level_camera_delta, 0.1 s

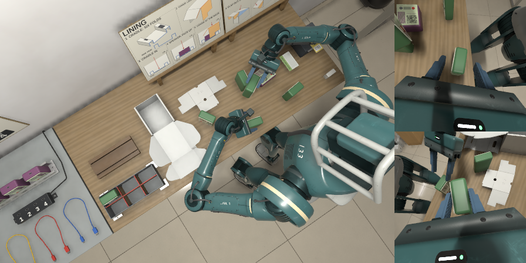R 233 1037 355, -30 73 -61, -89 0 45, 37. L 238 1129 207, 64 73 22, 32 0 -95, 64. Base. Camera 1267, 0 99 14, 100 0 0

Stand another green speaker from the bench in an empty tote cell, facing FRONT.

R500499500500500500463 L505506500500499500500 B500500500
